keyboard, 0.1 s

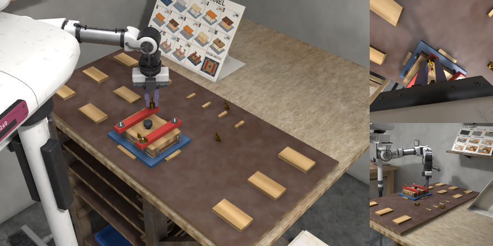R -104 861 1160, 0 100 1, 100 0 6, 17. Base. Camera 1837, 0 63 77, 100 0 0

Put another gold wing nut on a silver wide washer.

> z23
